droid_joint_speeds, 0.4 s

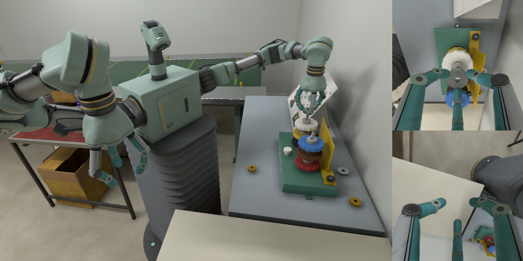R joints 154 55 -122 98 -106 137 57, 379 -357 404, 0 0 -100, -34 94 0, 52, tips 0 -34 146, 30 17 146, -29 17 146. L joints 113 67 -95 100 -126 130 51, 442 415 239, 0 0 -100, 44 90 0, 36, tips 0 27 145, 23 -13 146, -22 -12 145. Torso joints 357. Base. Camera 790 -479 736, -65 53 -54, 68 73 -10

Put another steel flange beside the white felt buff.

[0.00, 0.00, 0.00, 0.00, 0.00, 0.00, 0.00, 0.64, 0.000, 0.000, 0.000, 0.000, 0.000, 0.000, 0.000, 0.000, 0.000, -0.19, 0.05, 0.04, 0.08, 0.02, -0.20, 0.14, 0.85, 0.000, 0.007, 0.003, 0.008, -0.008, 0.004, -0.007, -0.003, 0.003, 0.000, 0.000, 0.000, 0.000]
